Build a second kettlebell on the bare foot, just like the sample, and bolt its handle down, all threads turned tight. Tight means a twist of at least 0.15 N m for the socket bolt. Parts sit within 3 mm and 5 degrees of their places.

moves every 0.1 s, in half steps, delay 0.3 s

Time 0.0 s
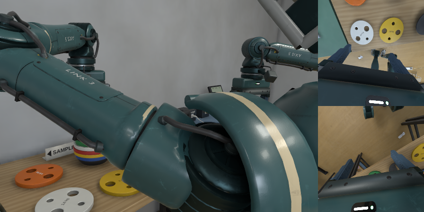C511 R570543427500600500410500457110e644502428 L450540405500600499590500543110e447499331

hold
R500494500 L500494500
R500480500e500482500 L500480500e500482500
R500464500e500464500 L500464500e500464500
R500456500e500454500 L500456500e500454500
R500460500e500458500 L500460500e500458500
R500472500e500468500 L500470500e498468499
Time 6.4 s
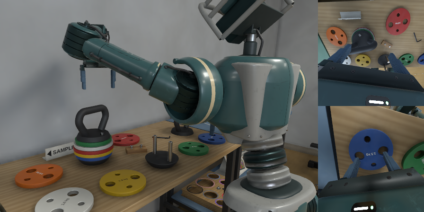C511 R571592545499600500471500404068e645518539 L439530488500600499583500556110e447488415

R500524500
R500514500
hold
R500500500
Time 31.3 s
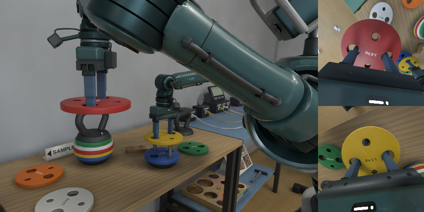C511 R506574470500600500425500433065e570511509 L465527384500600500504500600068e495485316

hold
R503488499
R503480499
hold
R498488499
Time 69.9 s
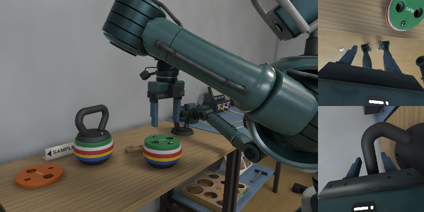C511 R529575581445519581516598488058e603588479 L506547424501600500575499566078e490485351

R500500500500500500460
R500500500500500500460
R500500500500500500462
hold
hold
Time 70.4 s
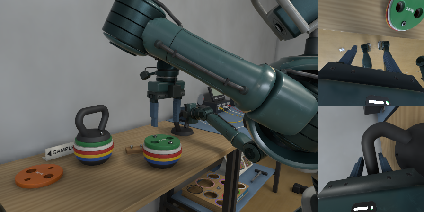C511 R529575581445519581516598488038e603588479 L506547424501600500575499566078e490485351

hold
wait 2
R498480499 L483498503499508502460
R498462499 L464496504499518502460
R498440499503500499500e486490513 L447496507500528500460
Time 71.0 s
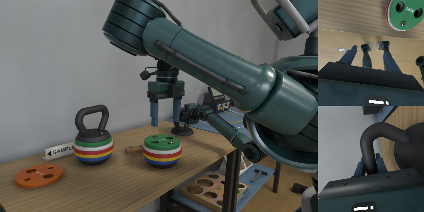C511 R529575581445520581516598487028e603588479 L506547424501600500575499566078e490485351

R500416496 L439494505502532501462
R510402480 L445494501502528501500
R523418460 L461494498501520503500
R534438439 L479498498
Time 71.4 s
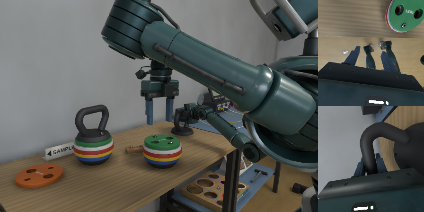C511 R529575581445522581518597485028e602588480 L500547426500600499582500557057e489487351

R538456430 L495498497502504501500
R534468437
R526478453e515516467
R513476475e503508481
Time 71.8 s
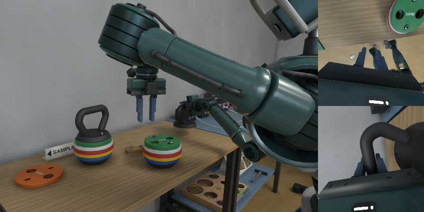C511 R533562575445521581517597486028e604588479 L490546427500600499590500544028e488490351

Re500502496
hold
hold
hold
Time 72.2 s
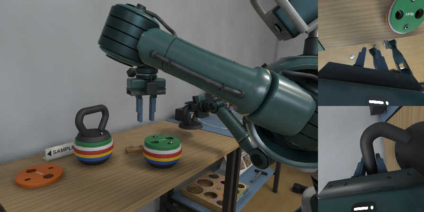C511 R538562565445521581517597486028e608592472 L491546427500600500590500544028e488490351

R503476495
R504474493
R502472492 L501498494
R502468492 L502498492
R502466492
R502468492 L503496495
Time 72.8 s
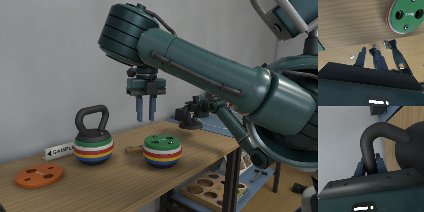C511 R538561565445521581517598486028e608592472 L491546427500600500590500544028e488490351

R502474492
hold
hold
B501499501
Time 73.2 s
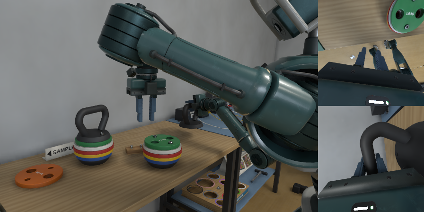C511 R538560565445521581517598486028e608591473 L491546426500600500590500544028e488490351

B503495505
B504492508
R500478496502500501500 B503493508
hold
R503474490 L502498492 B500499501
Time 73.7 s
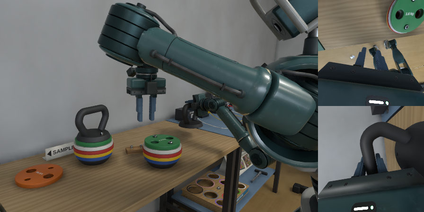C511 R537560565445521581517598487028e608591473 L490546426500600500590500544028e488490351

B501499501
B501498503
B502497504
B502496505
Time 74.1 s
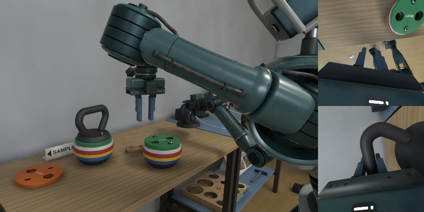C511 R535560567444521580518598487028e606591476 L490546427500600500589500545028e489490351

B503495506
B503494506
B503493507
B503493508
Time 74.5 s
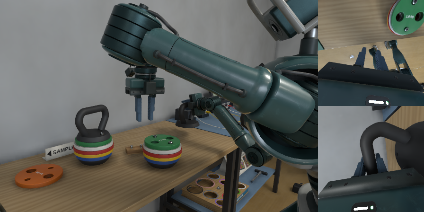C511 R533560567443521580518598487028e605591477 L490546427500600500589500546028e489490351

B504492509
B504492509
B505491510
B505491511
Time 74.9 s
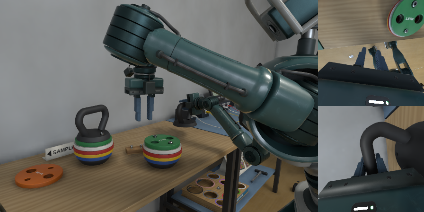C511 R529560569442521578518598487028e603591480 L489546428500600500588500548028e490490352

R501476494 B505490511
B504490511
B505490511
B505490511
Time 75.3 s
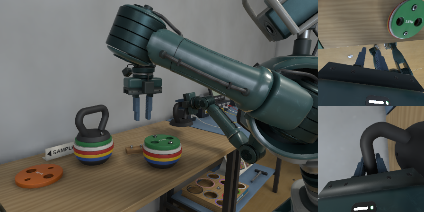C511 R524560571439521577518598488028e601591484 L488546429500600500586500551028e491490353

B505490511
B505490511
B505491511
B505491511
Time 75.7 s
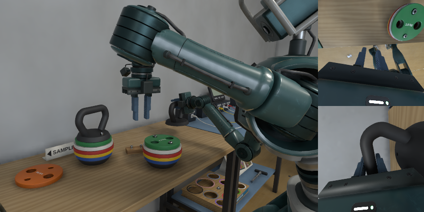C511 R518560573437521575519598488028e598591489 L486546430500600500584500554028e492490355

B505491511
B504491511
B504491510
B504492509
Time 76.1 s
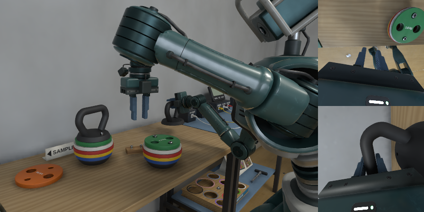C511 R512560575434521572519598489028e594591494 L485546431500600500583500556028e493490356

B504492508
B504493508
B503493507
B503494507
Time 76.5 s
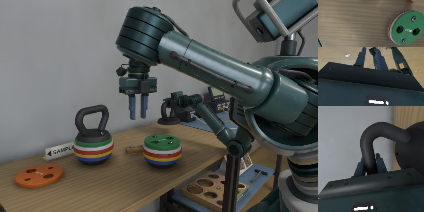C511 R507560577432521571519598489028e591591498 L484546432500600500581500559028e494490357

B502495506
B502496505
B502497503
B501498502
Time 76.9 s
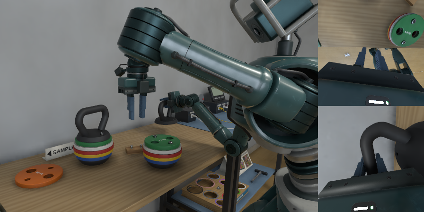C511 R503560578431521569520598490028e589591501 L483546433500600500580500560028e495490358

B501499502
hold
hold
hold
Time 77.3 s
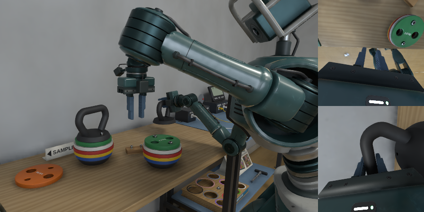C511 R501560578430521568520598490028e588591502 L482546433500600500579500561028e495490358

hold
R503486495500500500500
R503486495
hold
hold
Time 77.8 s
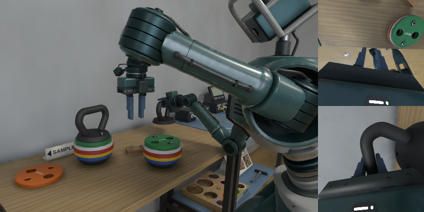C511 R500560578430521568520598490028e587591502 L482546433500600500579500561028e495490358

hold
hold
hold
hold
hold
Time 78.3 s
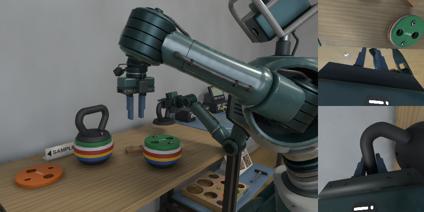C511 R500561578430522568520597489028e587592502 L482546433500600500579500561028e495490358

hold
R503486495500500500500
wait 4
R512474486 L490498479
R518476478 L477498461
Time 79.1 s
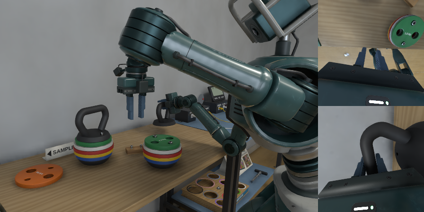C511 R500563578430524568521597488028e588592502 L482546433500600500579500561028e495490358

R521476472 L473500452
R517476475 L476500459
R513476484 L487500473
hold
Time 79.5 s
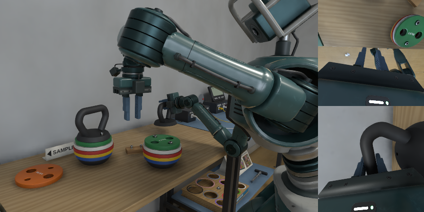C511 R502562576430524568521597488028e589592501 L479546428500600500579500561028e495490355

L500498496
R501478494
hold
hold
